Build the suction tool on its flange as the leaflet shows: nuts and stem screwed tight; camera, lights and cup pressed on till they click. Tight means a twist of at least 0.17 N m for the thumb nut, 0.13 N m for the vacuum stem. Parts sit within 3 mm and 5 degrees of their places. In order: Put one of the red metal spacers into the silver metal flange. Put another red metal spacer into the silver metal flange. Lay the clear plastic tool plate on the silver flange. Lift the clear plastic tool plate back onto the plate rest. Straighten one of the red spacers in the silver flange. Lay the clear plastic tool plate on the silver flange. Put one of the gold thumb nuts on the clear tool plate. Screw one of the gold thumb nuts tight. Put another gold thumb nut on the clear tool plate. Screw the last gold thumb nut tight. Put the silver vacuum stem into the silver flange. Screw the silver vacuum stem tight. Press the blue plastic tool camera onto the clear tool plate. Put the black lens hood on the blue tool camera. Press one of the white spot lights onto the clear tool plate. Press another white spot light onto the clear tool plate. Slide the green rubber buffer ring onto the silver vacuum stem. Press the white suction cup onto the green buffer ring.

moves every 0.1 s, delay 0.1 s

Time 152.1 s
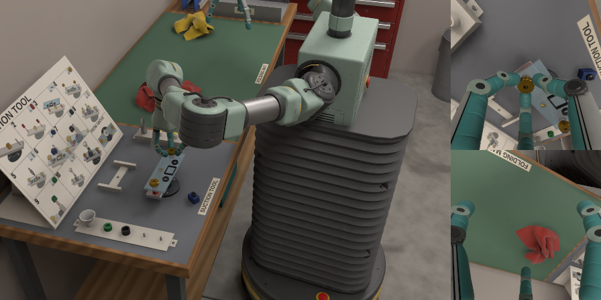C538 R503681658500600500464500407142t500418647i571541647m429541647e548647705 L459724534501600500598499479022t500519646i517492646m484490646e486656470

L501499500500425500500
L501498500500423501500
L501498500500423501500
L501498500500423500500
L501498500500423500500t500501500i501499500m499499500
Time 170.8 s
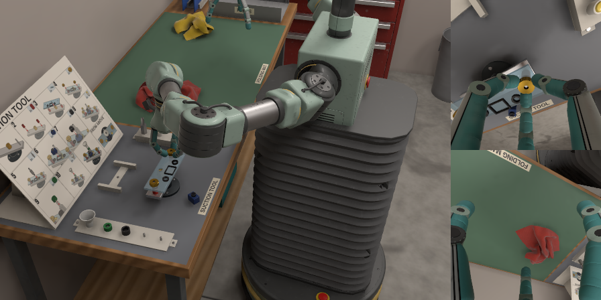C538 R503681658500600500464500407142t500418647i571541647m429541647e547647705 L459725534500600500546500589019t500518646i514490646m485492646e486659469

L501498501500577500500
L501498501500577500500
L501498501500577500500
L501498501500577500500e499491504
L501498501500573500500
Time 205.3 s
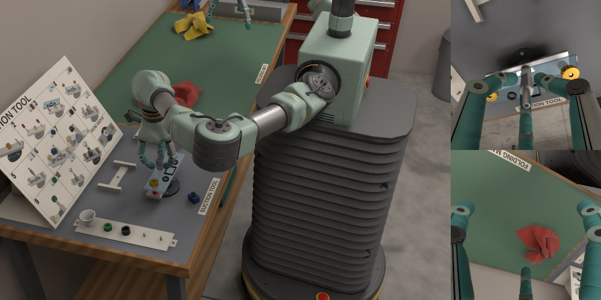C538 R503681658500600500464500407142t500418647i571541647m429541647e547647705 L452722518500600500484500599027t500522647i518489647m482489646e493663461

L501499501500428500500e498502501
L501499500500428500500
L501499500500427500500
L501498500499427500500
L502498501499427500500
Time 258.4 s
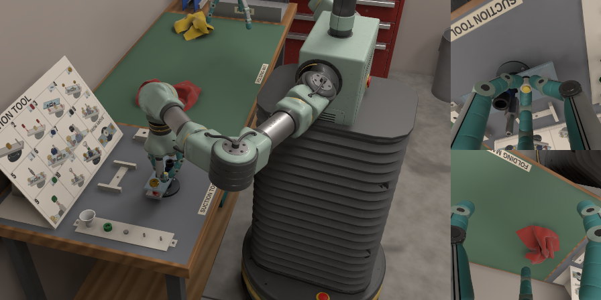C538 R503681658500600500464500407142t500418647i571541647m429541647e547647705 L457725508499600499485499401010t500513646i511494646m489494645e501670454

L501497500
L501497500
hold
Li484509490m515509491
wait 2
Lt500494497i492505496m508505496
Lt500499500i500501500m501500500
Lt500502500i501499500m499499500
L501497500t500503500i502499500m498499500
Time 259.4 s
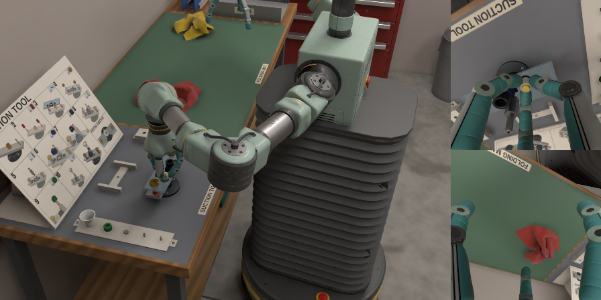C538 R503681658500600500464500407142t500418647i571541647m429541647e547647705 L457724508500600499485499401012t500514647i512493647m488493646e502670454

L502494500t500504499i503498499m497498499
L502490500t500504500i504498500m496498500
L502485501t500504500i504498500m496498500
L501480501
L501471503500504500500
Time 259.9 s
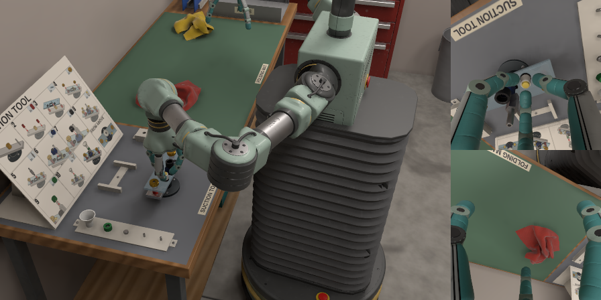C538 R503681658500600500464500407142t500418647i571541647m429541647e547647705 L457720508500600499485499401023t500520646i517490647m483490646e501669454

L500461506500509500500
L498453518500517500500
L496452533500524500500
L493464550500531500500
L491482562500535500500e462471542
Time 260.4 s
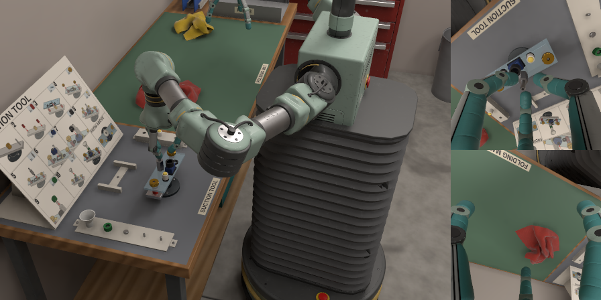C538 R503681658500600500464500407142t500418647i571541647m429541647e547647705 L456703516499600500461499408025t500520646i518490647m483490646e495660460

L490502567500537500500e460478547
L490514568500537500500
L490523567500537500500
L490527566501537500500
L490531565501537500500
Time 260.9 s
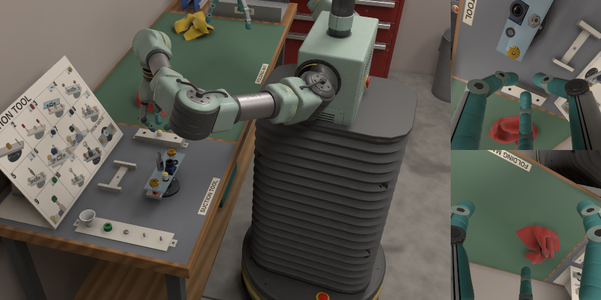C538 R503681658500600500464500407142t500418647i571541647m429541647e547647705 L451707542500600499422499437025t500520646i518490647m483490646e482654476

L490533563501536500500
L491535559501534500500
L492536553501531500500
L495533538501524500500
L497527523501516501500
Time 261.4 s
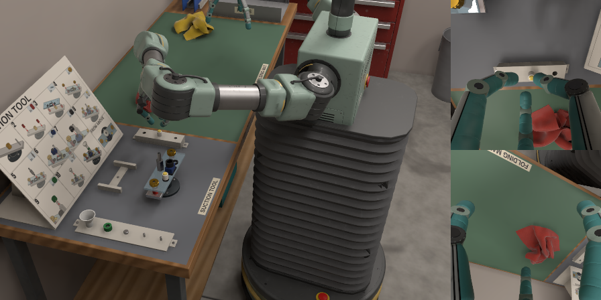C538 R503681658500600500464500407142t500418647i571541647m429541647e548647705 L447723568501600499401500485025t500520646i518490647m483490646e467658502

L500516510501508501500
hold
hold
hold
hold
L499504499
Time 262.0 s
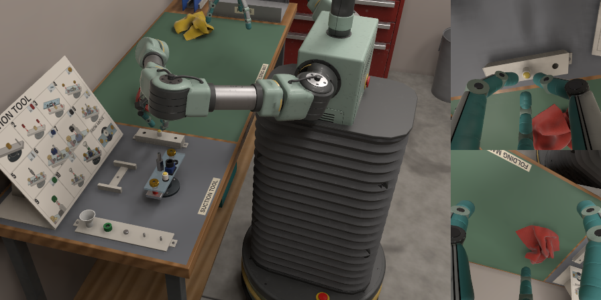C538 R503681658500600500464500407142t500418647i571541647m429541647e548647705 L446728571500600500400500492025t500520646i518490647m483490646e466661504

L499509498
L499516498
L500518499
L501517499
L501512500
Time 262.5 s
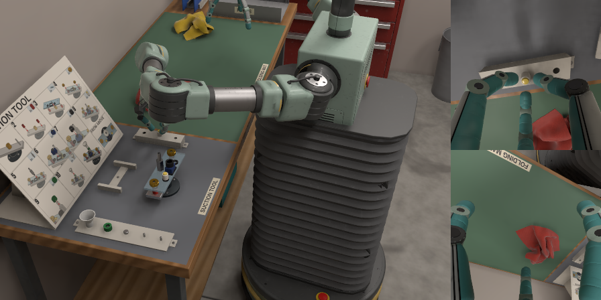C538 R503681658500600500464500407142t500418647i571541647m429541647e548647705 L446732571500600500400500492025t500520646i518490647m483490646e465664504

hold
hold
hold
hold
Lt500496500i496502500m503502500
hold
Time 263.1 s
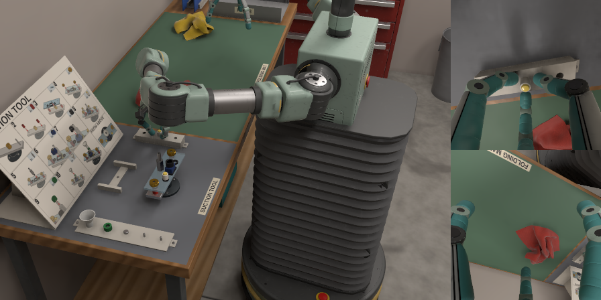C538 R503681658500600500464500407142t500418647i571541647m429541647e548647705 L446735571500600500400500492024t500520646i517490647m483490646e465666504

Lt500496500i496502500
Lt500496500i495503500m503502500
Lt500496500m503502500
Lt500496501i495503500m503502501
Lt500501500i500500499m504502500
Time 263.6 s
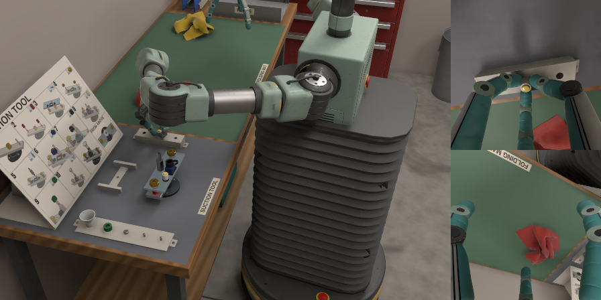C538 R503681658500600500464500407142t500418647i571541647m429541647e548647705 L446735571500600500400500492013t500514647i513493647m487492647e465666504

Lt500497498i495503497m503502498
Lt500492495i489506493m509505494
Lt500490495i487507493m510506493
L501496499
L501490499
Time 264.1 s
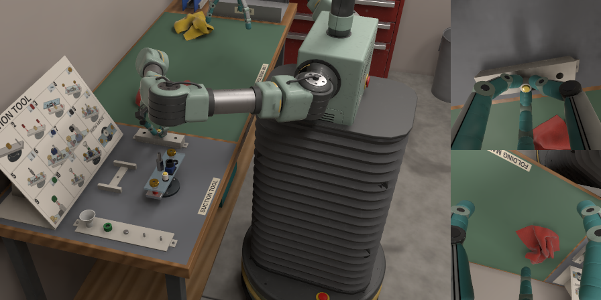C538 R503681658500600500464500407142t500418647i571541647m429541647e548647705 L446735571500600500400500492011t500513646i511493646m488493646e465666504

L503481495
L505471488
L510465475
L515463459
L520465447
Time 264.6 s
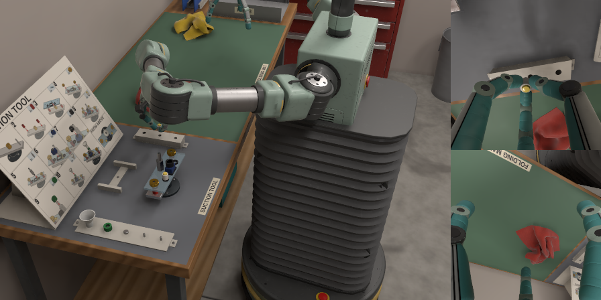C538 R503681658500600500464500407142t500418647i571541647m429541647e548647705 L447726566500600500400500492011t500513646i511493646m488493646e467661500

L522468439
L523473437t500490496i487508493m512506494
L524477435t500489495i486509492m513507492
L523487437499501499500t500488494i484510491m515508491
L522500440
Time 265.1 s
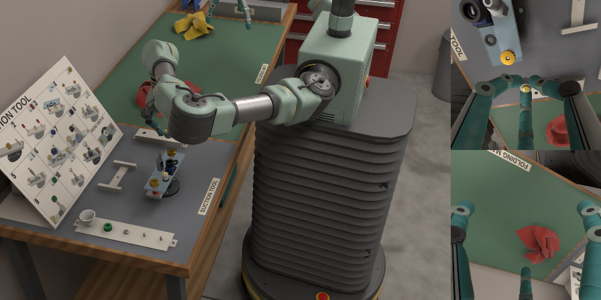C538 R503681658500600500464500407142t500418647i571541647m429541647e548647705 L457714538499600501400499492010t500513646i511494646m488493646e484657472

L518512452
L512519470t500490495i487508492m512507493
L506517486t500492496i489507494m510506495
hold
hold
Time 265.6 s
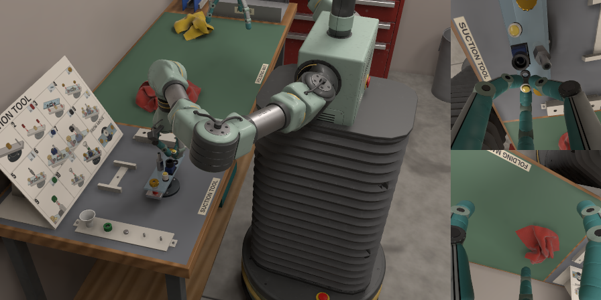C538 R503681658500600500464500407142t500418647i571541647m429541647e547647705 L462720525500600500400500493011t500513646i511494647m488493646e492663461

hold
hold
L502501500501500500500
L502504500502500500500
L502506501
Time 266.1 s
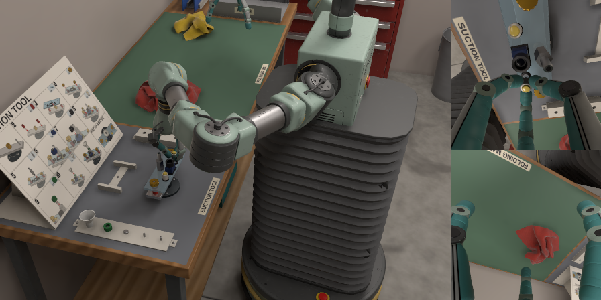C538 R503681658500600500464500407142t500418647i571541647m429541647e547647705 L462721525500600500400500493011t500513646i511494647m488493646e492664461

L501506501e500499500
L501506501
L501505500
hold
L501501500
